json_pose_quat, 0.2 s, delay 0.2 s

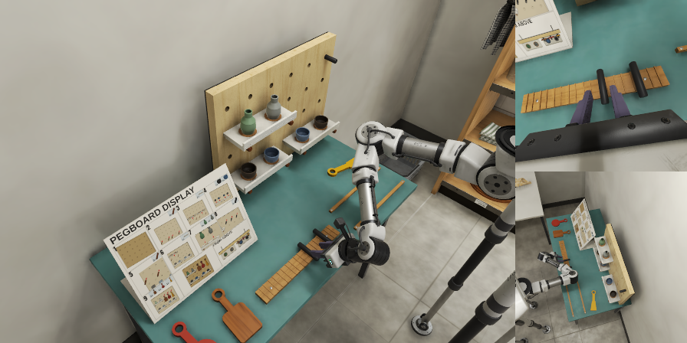R 619 215 812, 68 -20 -71, -28 -96 0, 32. Base. Camera 481 894 1801, 34 -63 -70, -88 -48 1
{"arm": {"position": [0.619, 0.215, 0.812], "rotation": [0.053, 0.915, -0.131, 0.378], "gripper": 0.032}, "base": [0.000, 0.000, 0.000]}

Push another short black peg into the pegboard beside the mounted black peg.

{"arm": {"position": [0.621, 0.215, 0.783], "rotation": [0.055, 0.914, -0.135, 0.378]}}
